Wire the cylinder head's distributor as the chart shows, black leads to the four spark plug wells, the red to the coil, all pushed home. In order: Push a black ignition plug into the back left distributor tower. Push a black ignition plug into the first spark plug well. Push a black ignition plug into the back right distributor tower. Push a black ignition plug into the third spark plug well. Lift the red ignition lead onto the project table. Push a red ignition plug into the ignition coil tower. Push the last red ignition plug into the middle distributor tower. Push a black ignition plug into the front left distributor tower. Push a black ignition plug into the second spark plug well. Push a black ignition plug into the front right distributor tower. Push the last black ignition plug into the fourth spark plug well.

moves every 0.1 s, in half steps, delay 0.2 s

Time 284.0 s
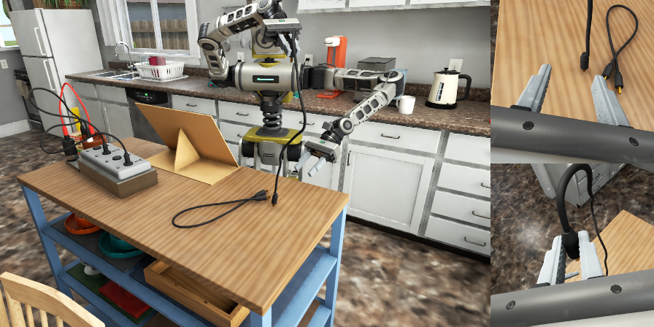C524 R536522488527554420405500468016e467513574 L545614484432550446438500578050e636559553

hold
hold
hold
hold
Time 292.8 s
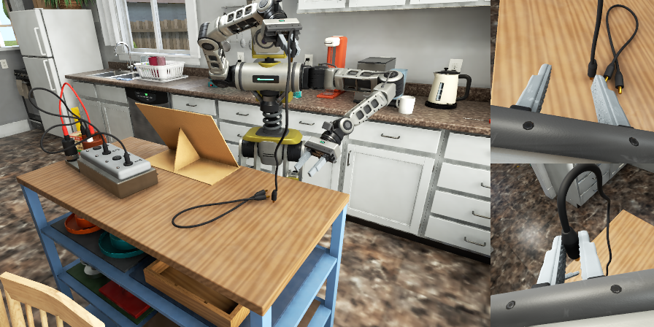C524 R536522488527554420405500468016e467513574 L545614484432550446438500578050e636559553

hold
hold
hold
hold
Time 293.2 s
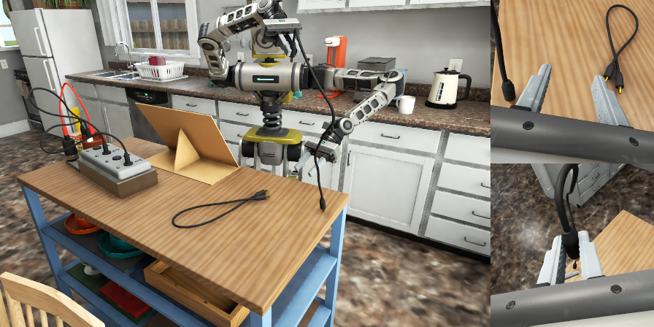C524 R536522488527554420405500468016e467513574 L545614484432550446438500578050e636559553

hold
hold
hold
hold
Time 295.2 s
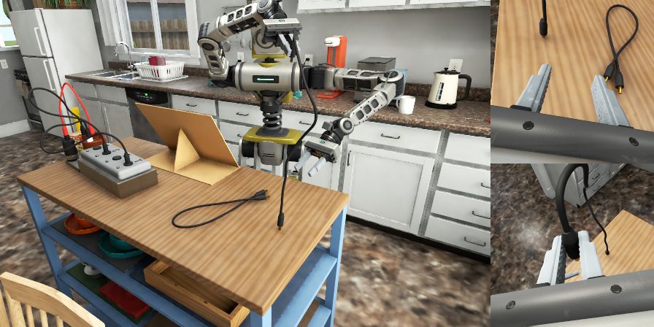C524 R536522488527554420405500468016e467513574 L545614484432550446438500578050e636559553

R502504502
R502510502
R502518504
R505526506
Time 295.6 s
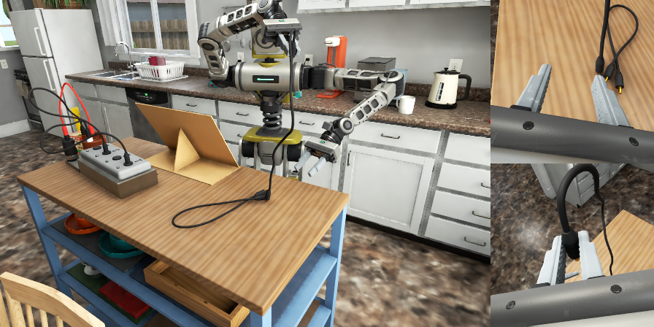C524 R536523488527554420405500468016e467513574 L545614484432550446438500578050e636559553

R505528508
R503528506
R503522506
R502514504
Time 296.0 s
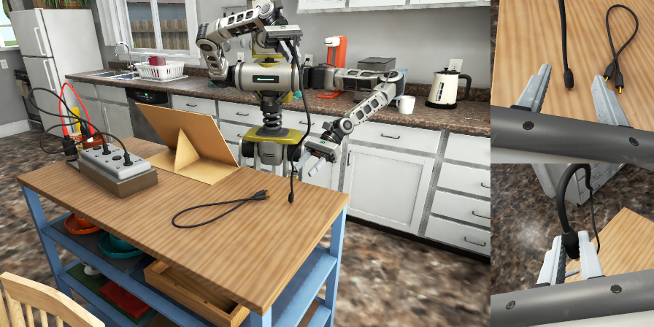C524 R537528489527554420405500468016e465514574 L545614484432550446438500578050e636559553

R502506502
hold
hold
hold
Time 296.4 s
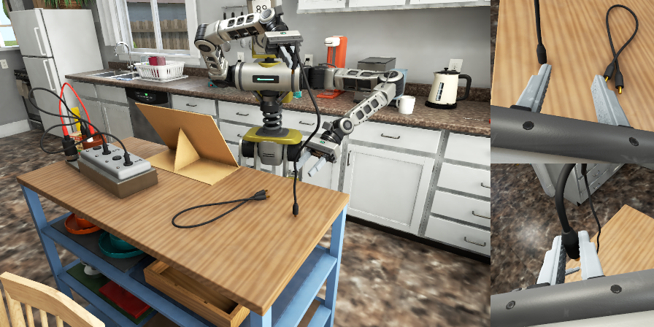C524 R537531490527554420405500468016e464514574 L545614484432550446438500578050e636559553

hold
hold
hold
hold
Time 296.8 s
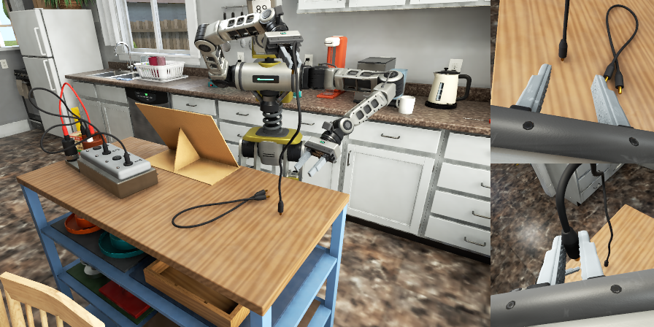C524 R537531490527554420405500468016e464514574 L545614484432550446438500578050e636559553

hold
hold
hold
hold
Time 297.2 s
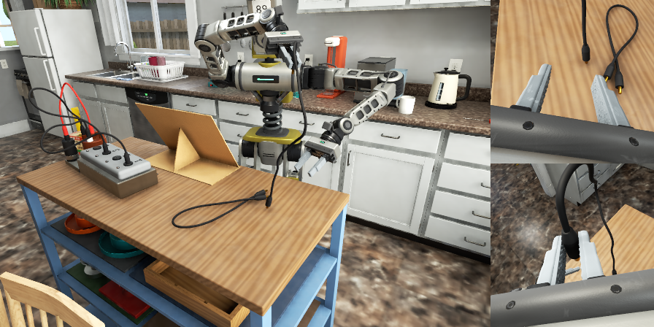C524 R537531490527554420405500468016e464514574 L545614484432550446438500578050e636559553

hold
hold
L494504497504500500500
L485508493512498497500
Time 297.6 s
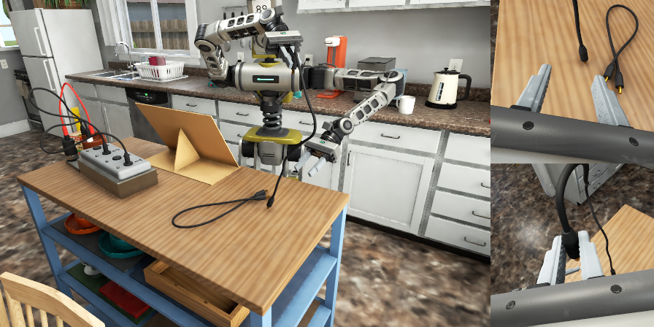C524 R537531490527554420405500468016e464514574 L545614484432550446438500578050e636559553

L477512486519498492500
L470518483527496490500e450460454
L466520477531496489500e446474455
L464524479535496489500e442496455
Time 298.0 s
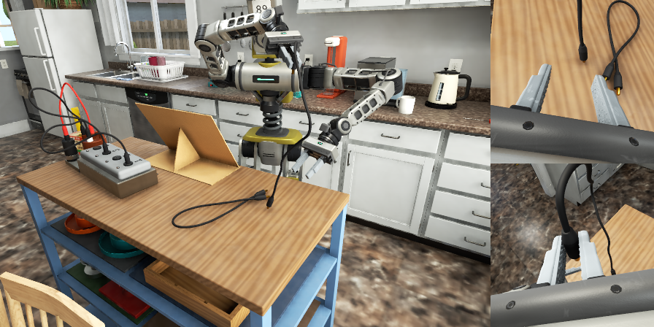C524 R537531490527554420405500468016e464514574 L542615482434556450437495578050e631555549

L462522481535496489500
L460520481535496489500
L460520481535496489500
L460522481535496489500
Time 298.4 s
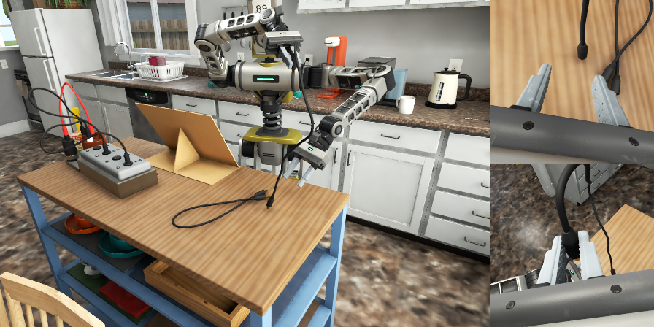C524 R537531490527554420405500468016e464514574 L535620477440572464434482573050e619552539

L462522481533496489500
L462524483527498490500
L465532489519498492500
L467540493512498497500
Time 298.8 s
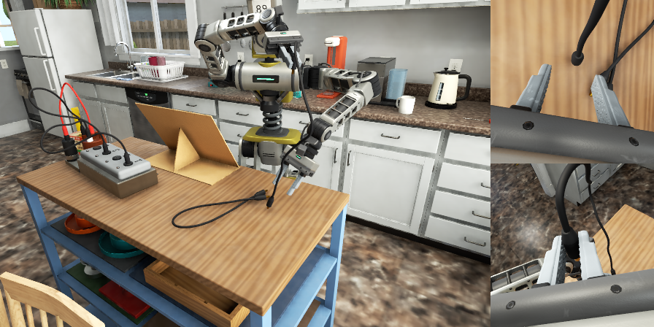C524 R537531490527554420405500468016e464514574 L526625473447583483430469565050e604556531

L473540494
L481534494
L488522495
L494512499
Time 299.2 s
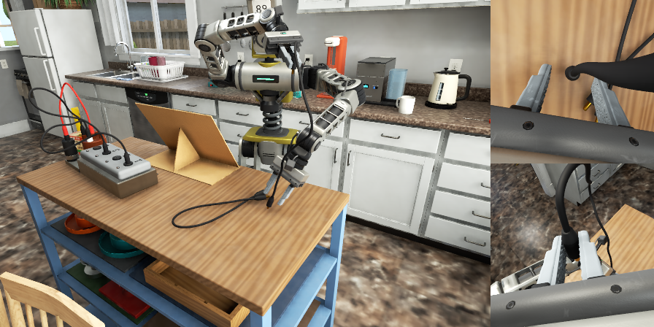C524 R537531490527554420405500468016e464514574 L519632471450586491429465561050e591562528

hold
hold
L500500500500500500460
L500500500500500500460
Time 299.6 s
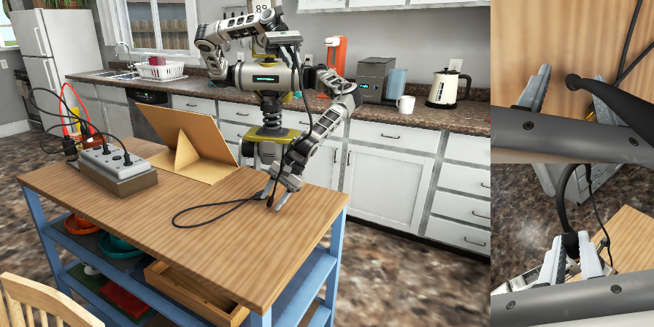C524 R537531490527554420405500468016e464514574 L518636471450586491429465561050e589564528

L500500500500500500467
hold
R498500500 L500500500
R488502505500502500500 L502490502500500498500
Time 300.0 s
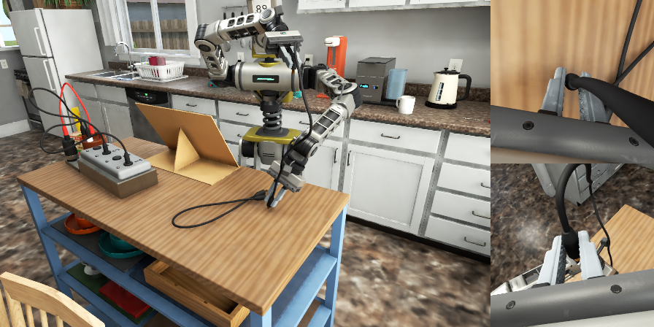C524 R537531490527554420405500468016e464514574 L518635471450586491429465561017e589564528

R475506510500504500500 L503474506498498498500
R454510520502506500500 L503452510496498496500
R434514528502508500500 L503434514494496497500
R415520536502512500500 L505414516492496497500
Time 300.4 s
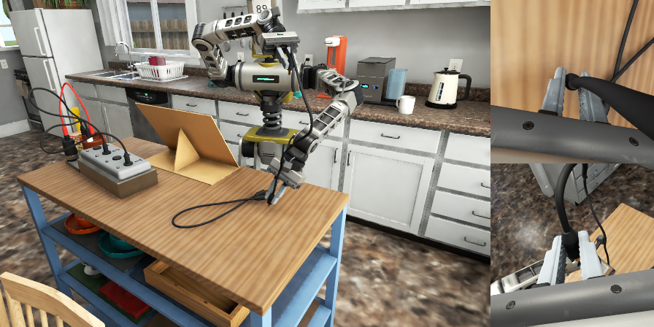C524 R534532491525554420405500470016e462514575 L518632472451586489428466560017e590562528

R405524541504514502500 L506402522490496495500e531422515
R401524543506514501500 L506398522490494495500e524418518
R399524543504514502500 L508400523492494495500
R397524541504516502500e428504551 L508402527492494495500
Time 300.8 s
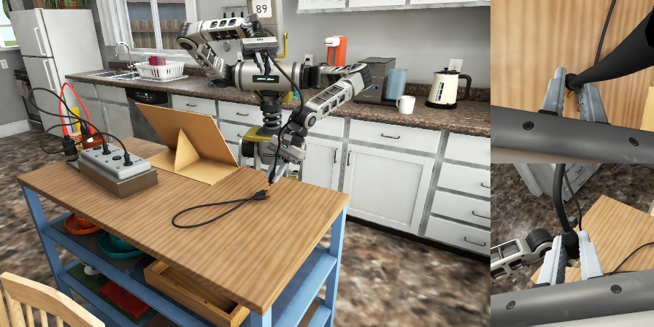C524 R515536499518556419402501479016e447513581 L519613475454587482425473560017e597548530

R399526541504516502500e432508552 L509404533490494495500
R401524543504514500500e433514554 L512410543487494493500
R399524543504514500500e435518556 L515414551487494493500
R399524541504514502500e439524558 L517418559487492493500
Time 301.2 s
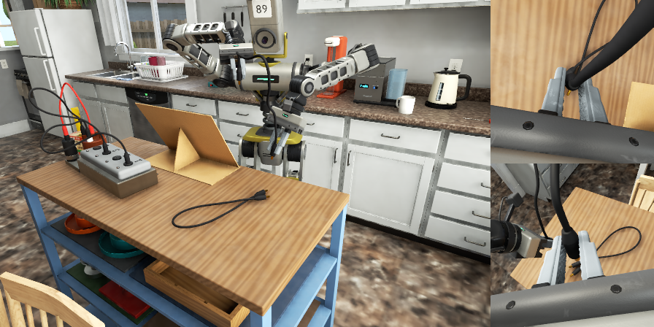C524 R494541508509558419401500489016e431514591 L521592482458587473421480558017e602533535

R401524541504514502500e443528559 L518422563487492493500
R411522538504514502500e453528554 L518422563487492493500
R425518533504512502500e462524548 L517422561487492493500
R446512523502508500500 L517430555487494493500
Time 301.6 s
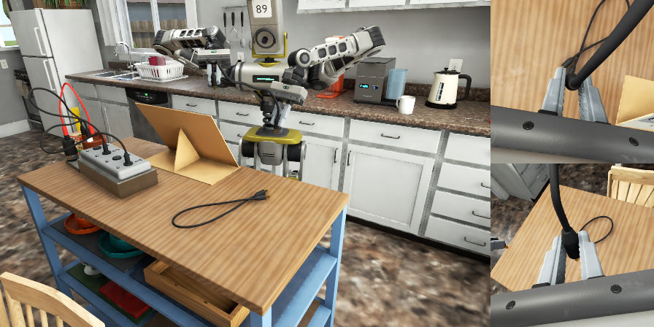C524 R472546516501560420400501499016e417519603 L525575495465585462417490555017e608520545

R465508513502506500500 L514442547490496495500
R484506505 L509458535494496497500
L506474522496496496500
L503488510
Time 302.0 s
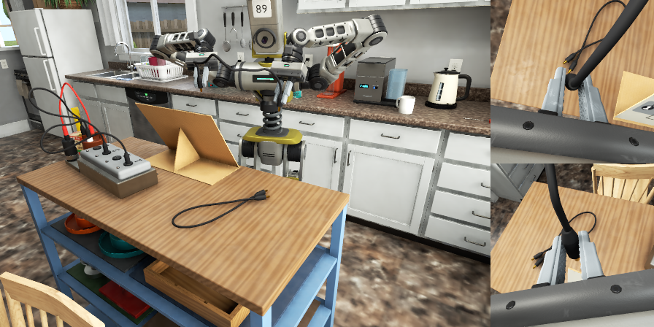C524 R462549521496561421400500505016e410524611 L528561506470583453415499552017e612512554

hold
hold
L500500500
hold
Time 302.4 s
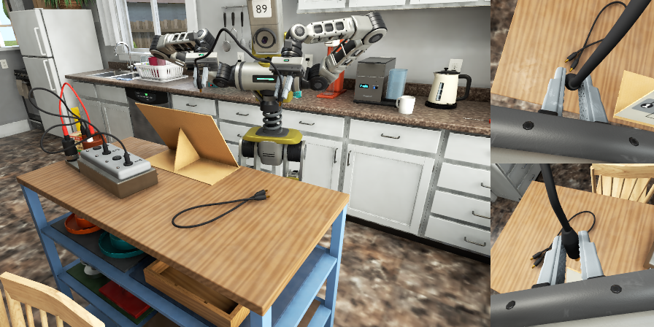C524 R462549521496562421400500505016e410524612 L528558508472583452414500551017e612510556

hold
hold
hold
hold
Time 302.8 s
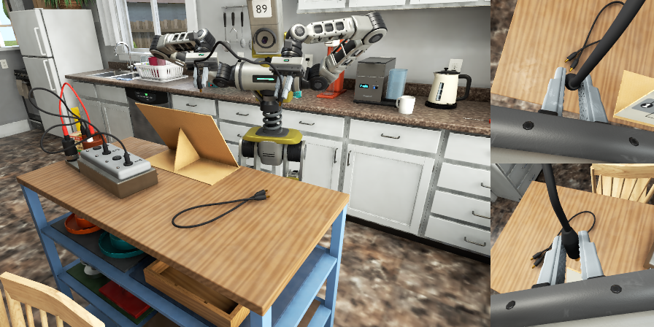C524 R462549521496562421400500505016e410524612 L528558508472583452414500551017e612510556

hold
hold
hold
hold
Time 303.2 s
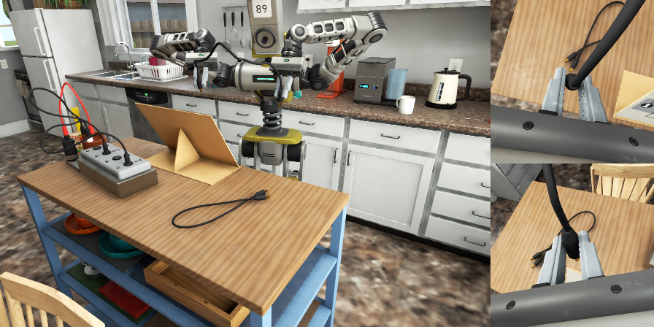C524 R462549521496562421400500505016e410524612 L528558508472583452414500551017e613510556

hold
hold
hold
B496500500
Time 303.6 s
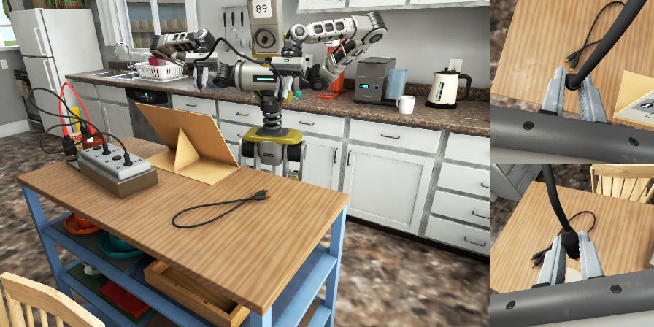C524 R462549521496562421400500505016e410524612 L528558508472583452414500551017e613510556

B486500500
L500498502 B473500500
B460500500
B449500500
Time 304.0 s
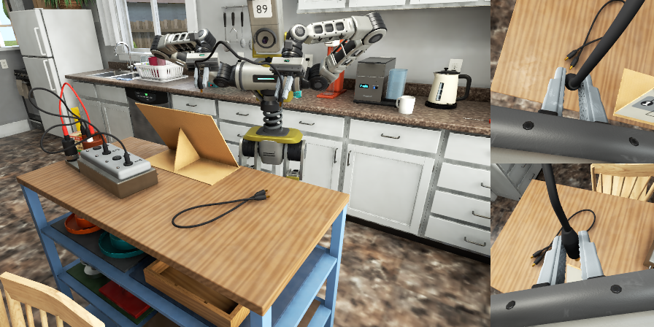C524 R463550524496562422400500505016e411524614 L529559511472583452414500551017e613510558

R500498504 B442500500
B438500500
B437500500
B439500500
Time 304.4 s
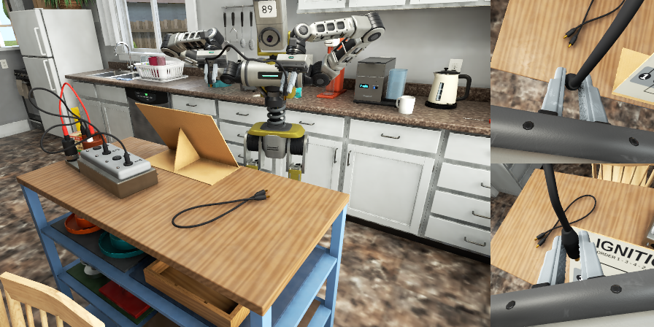C524 R469549546496562421400500505016e417524633 L536558533472583452414500551017e619510577

B444500500
B453500500
B464500500
B477500500
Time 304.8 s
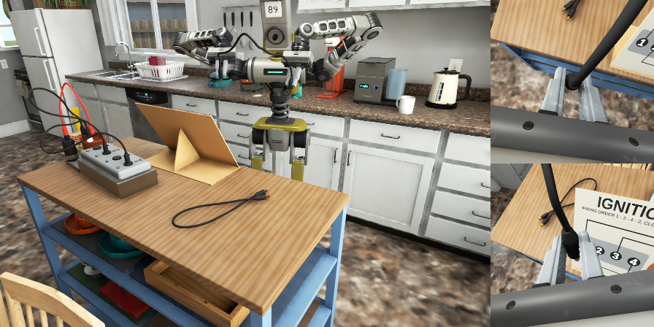C524 R477549571496561421400500505016e424524658 L543558557472583451414500551017e626510603

B490500500
B498500496
B501500486
B501500474
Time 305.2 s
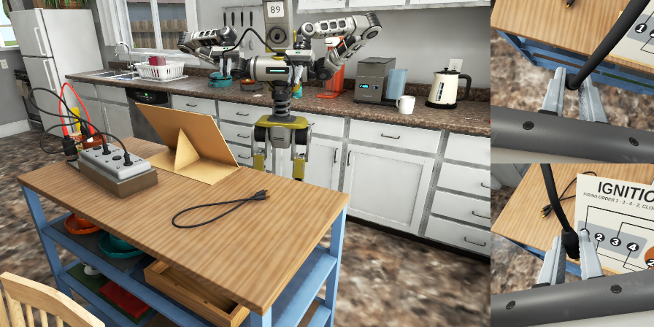C524 R479549579496561421400500505016e427524669 L545558566472583451414500551017e630510613

L498498502 B500500462
R498500502 B499500453
R496500502 B499500444
L498500502 B500500436
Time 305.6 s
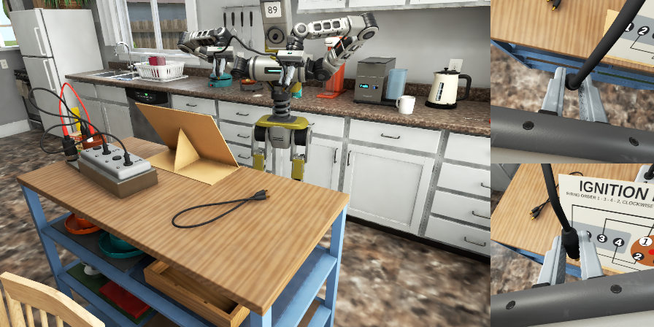C524 R470549584489562422401500514016e426524677 L535558565468583454419500558017e624510607

B500500430
B500500425
L500498500 B500500422
B500500420
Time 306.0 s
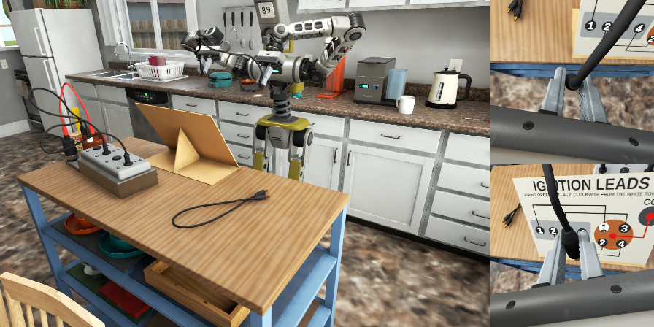C524 R451549601474562426406500533016e426524700 L511558570460583462432500573017e608510594

L498500500500502502500 B500500421
B500500423
B500500427
L502498500 B500500431
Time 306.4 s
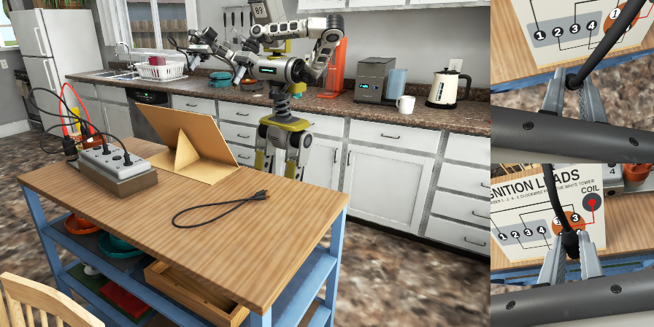C524 R433549626458562434416500554016e433524728 L484558582451583473451500587017e585510582

B500500438
B500500446
B500500456
L502500498 B500500466
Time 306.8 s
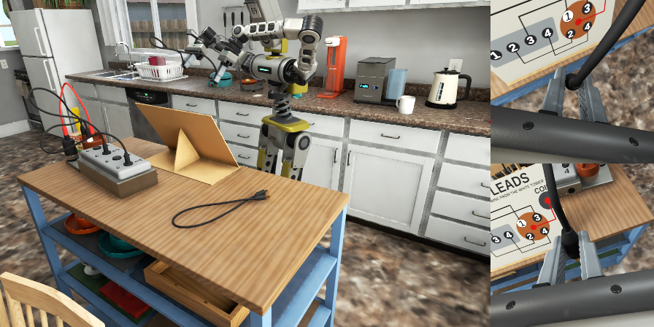C524 R424549650445562443428500570016e444524750 L465558596447583483470500595017e563510576

R500500498 B500500477
B500500488
R502500496 L502500498500498500500 B503500497
B513500500
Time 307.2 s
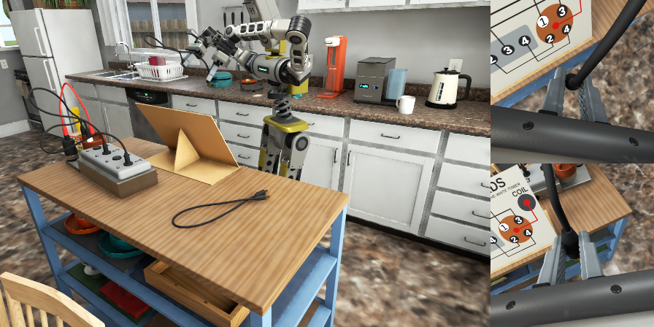C524 R421549661440562449435500576016e451524761 L457558604445583488478500598017e551510575

B526500501
B539500501
B550500501
B558500500
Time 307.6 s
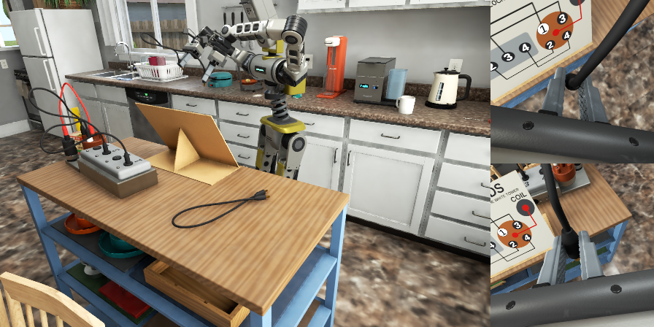C524 R415549658440561449435500576016e447524758 L451558600445583487478500597017e546510573

B562500501
B564500501
B563500501
B560500501
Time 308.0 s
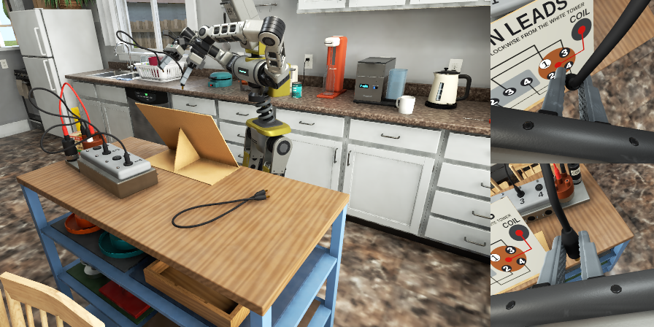C524 R392549646440562449435500576016e426524748 L429558589445583487477500597017e525510562

B553500501
B544500501
B533500500
B520500500
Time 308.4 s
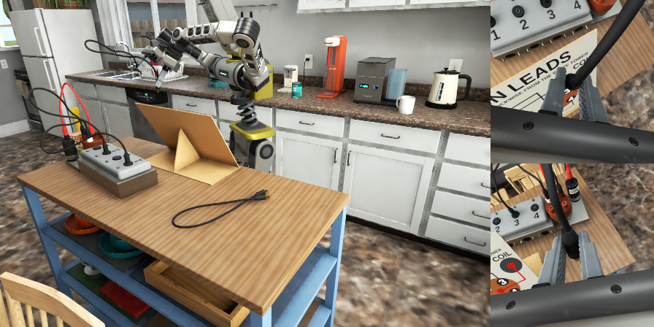C524 R370549634441562449435500576016e402524736 L407558577446583487477500597017e502510551

hold
hold
hold
hold
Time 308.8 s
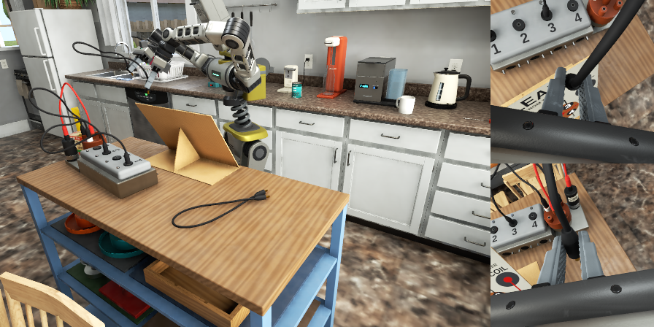C524 R364549631441562448435500576016e394524731 L400558574446583487477500597017e493510546

hold
hold
hold
hold
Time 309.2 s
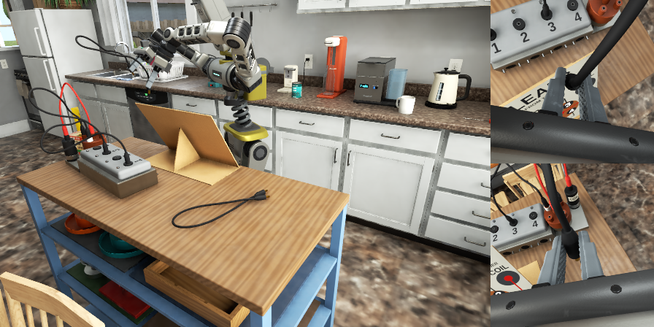C524 R364549631440562448435500576016e394524731 L401558574445583487477500597017e494510546

hold
hold
hold
hold
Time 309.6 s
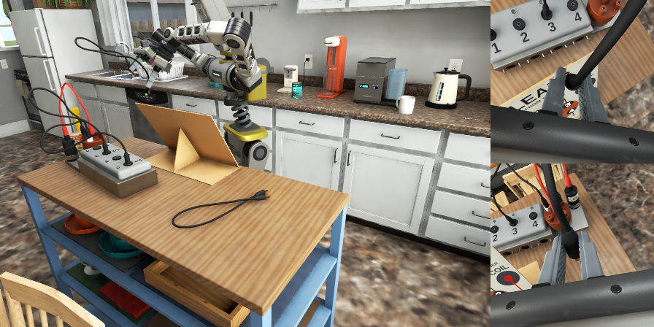C524 R364549631440562448435500576016e394524731 L401558574445583487477500597017e494510546

hold
R495506490498496502500 L495504490
R488514477496492502500 L490508477500498498500
R476524460494484503500 L482516455
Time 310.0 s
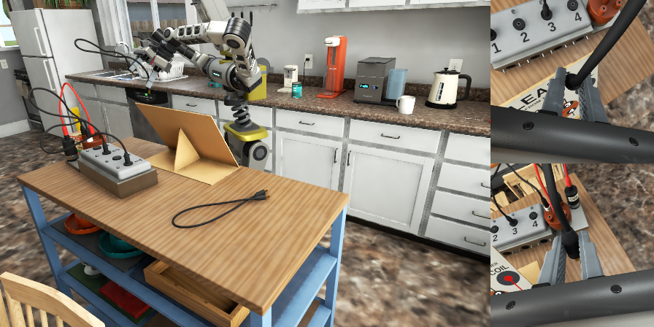C524 R364549631441561448434500575016e394524731 L401558574445583487477500597017e494510546

R467532445490478505500 L476520438502498496500
R458538429489472507500 L471526422501496494500
R455538420487468509500 L466530413501494494500
R452528416485466509500e472532460 L464532407502494496500
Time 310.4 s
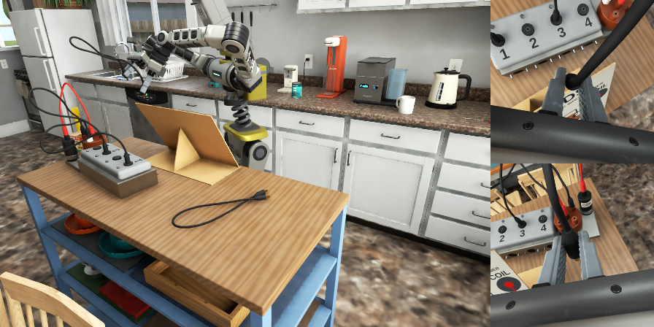C524 R359555621446557438425502566016e390528728 L397562563448584487476500597017e492514544

R453518418485466509500e476526454 L464532407502496496500
R457518422487468509500e477526448 L464534411501496494500
R461526425489472507500 L463536417501496494500
R466544433491478507500 L462542429500496496500
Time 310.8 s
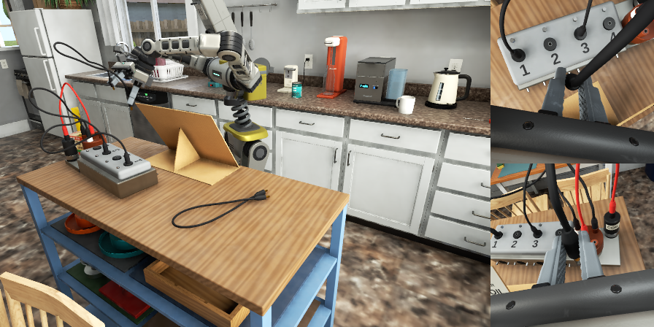C524 R349561604461547421411502546016e384534719 L389569544452587487472500596017e488520541

R470560438490482505500 L463550443500496498500
R477576446492486505500 L464560461500498498500
R479584450494488503500 L464568475e456526506
R484584453494490503500 L462574483e456530506
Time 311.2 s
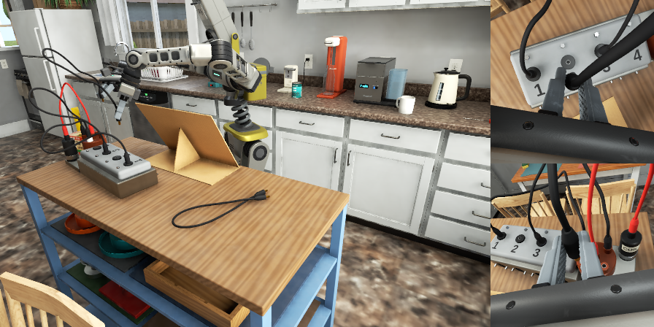C524 R342572589473541413405501531016e380544707 L381579529456589486469500595017e479526540

R486580459496492502500 L463574487500498500500
R491568469496492502500 L467568491
R496554476496494502500 L471556493
R497536484498496502500 L480540496
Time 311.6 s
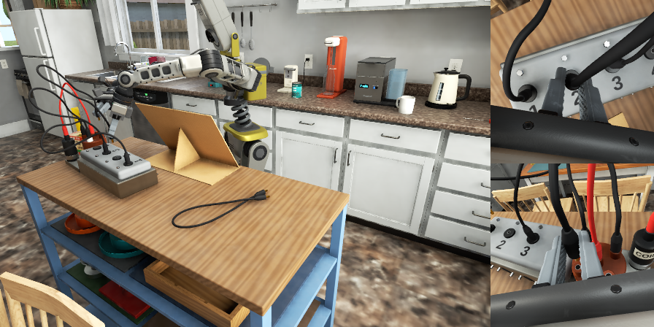C524 R339589580478538410403501524016e378560697 L373595525457589486469500595017e469534541

R499522490 L488526497
R500510496 L496512498
hold
L500498500
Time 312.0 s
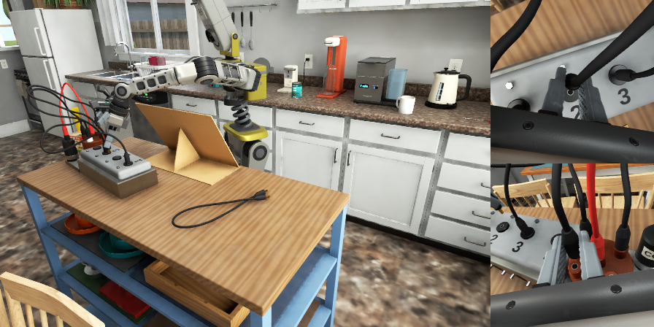C524 R338596577481536409402500521016e379570692 L370603524457589486469500595017e463539542

hold
hold
hold
hold
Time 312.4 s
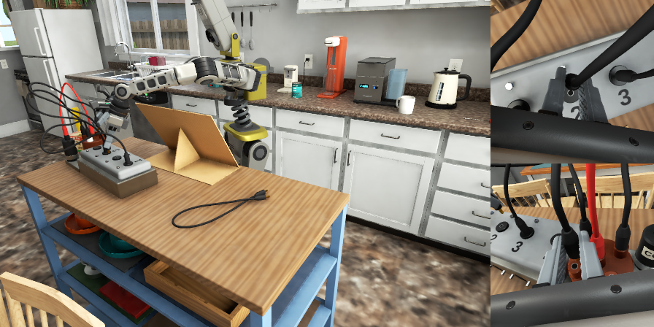C524 R338596577480536409402500521016e380570692 L370603524457589486469500595017e463540542

hold
hold
hold
hold
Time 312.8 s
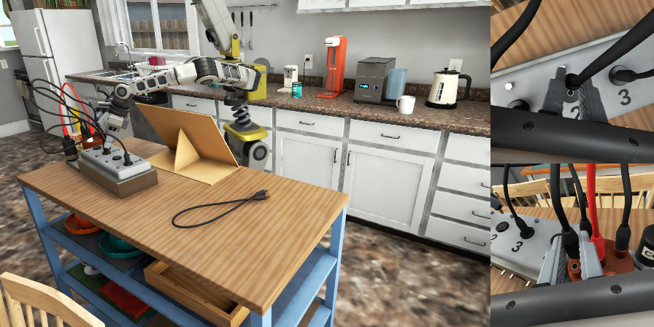C524 R338596577481536409402500521016e380570692 L370603524457589486469500595017e463540542

hold
hold
hold
R508508497 L509506507
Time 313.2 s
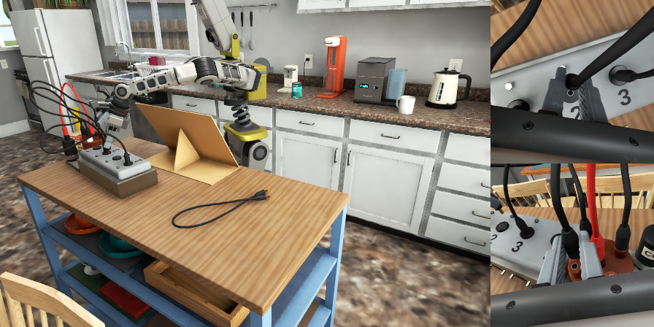C524 R338596577480536409402500521016e380570692 L370603524457589486469500595017e463540542

R514514495500498500500 L517514513
R510510497 L523516514e521506484
R504504500 L521516514
R500506500 L513516509
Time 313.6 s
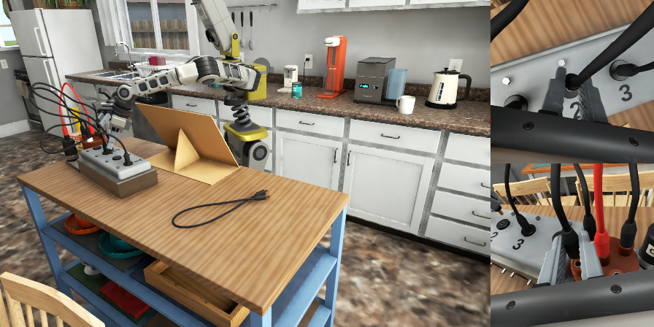C524 R340598576481536409402500520016e380571692 L372605526457589486469500595017e465539541

R498510500 L504512504
R498514500 L500514500
R500516500 L500516500
R502518500 L500518500
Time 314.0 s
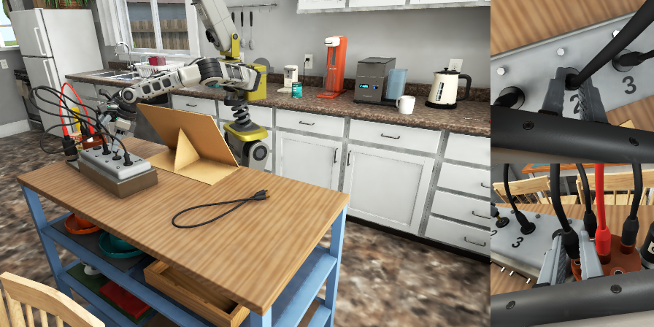C524 R340600576481537409402500520016e380572692 L374608528457589486469500595017e468540539

R500522500 L500520500
R500526500502500498500 L502524498502500498500
R500532500506500497500 L502528498501500494500
R500536500508500497500 L504528498501500494500
